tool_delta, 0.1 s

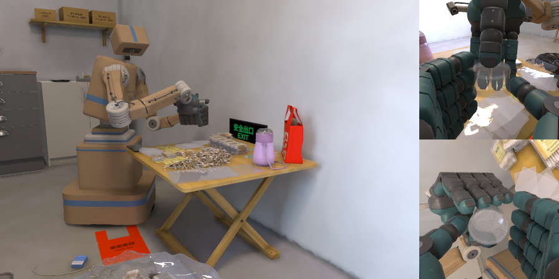R -90 224 1797, 16 56 81, -4 83 -56, 67, tips 0 -48 181, 43 45 184, 14 45 184, -14 45 184, -43 45 184. L -84 241 1833, -7 10 -99, -100 0 7, 49, tips 0 43 180, 43 -32 184, 14 -32 184, -14 -32 184, -43 -32 184. Camera 883, 0 20 98, 100 -1 0

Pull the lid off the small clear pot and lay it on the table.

R500499499498500500497t500503500i500498500m500498500r500498500l500498500 L500500500500500500485t500480496i500510498m500510498r500510498l500510498
